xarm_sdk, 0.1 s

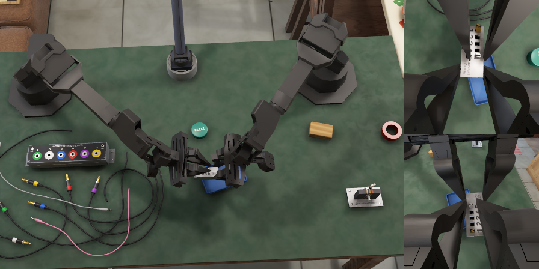R 416 65 134, 7 77 -64, 100 -3 7, 15. L 423 94 113, 4 -46 -89, -100 3 -6, 30. Camera 932 60 1441, -43 0 -90, 4 100 -2
right.set_servo_cartesian([415.7, 65.1, 133.7, 173.5, -50.0, 93.4])
right.set_gripper_position(189)
left.set_servo_cartesian([422.9, 94.2, 112.8, -176.0, -27.3, -93.5])
left.set_gripper_position(380)

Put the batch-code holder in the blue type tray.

right.set_servo_cartesian([415.9, 64.9, 138.1, 173.2, -50.2, 93.5])
right.set_gripper_position(477)
left.set_servo_cartesian([421.7, 92.5, 113.7, -176.4, -27.9, -93.3])
left.set_gripper_position(252)
